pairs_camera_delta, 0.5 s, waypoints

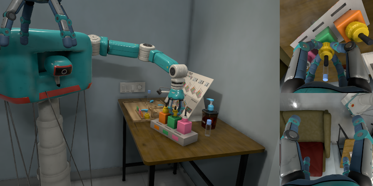R -193 -105 396, -3 97 26, 54 -20 82, 126, tips 0 -73 123, 72 0 123, 0 72 123, -72 0 123. L 181 100 1019, -3 97 24, -67 -20 71, 27, tips 0 20 122, 20 0 122, 0 -21 123, -21 0 123. Base. Camera 1222, 3 -97 -26

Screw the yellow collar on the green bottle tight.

R: position x=+1 y=+0 z=+0 | L: position x=-1 y=-1 z=-1 rotation rx=+1.2 ry=-29.0 rz=-7.4 grip=+15 thumb thumb_x=+0 thumb_y=+8 thumb_z=+1 index index_x=+8 index_y=+0 index_z=+0 middle middle_x=+0 middle_y=-7 middle_z=+0 ring ring_x=-8 ring_y=+0 ring_z=+0 | base forward=+0 left=+0 turn_left=+0.0
